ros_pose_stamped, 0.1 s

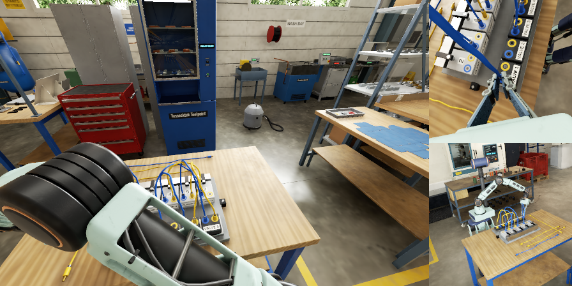R 376 404 107, 26 -42 -87, -88 -48 -3, 9. Base. Head -12 33. Camera 7 117 670, 82 -17 -55, -20 -98 0
pose: {position: {x: 0.3764, y: 0.4041, z: 0.1073}, orientation: {x: 0.831, y: -0.494, z: 0.225, w: 0.118}}
gripper: {position: 0.0087}
base: {forward: 0.0000, left: 0.0000, turn_left: 0.000}
head: {pan: -0.202, tilt: 0.584}

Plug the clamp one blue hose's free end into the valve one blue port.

pose: {position: {x: 0.3769, y: 0.4040, z: 0.0987}, orientation: {x: 0.832, y: -0.494, z: 0.224, w: 0.118}}
gripper: {position: 0.0004}
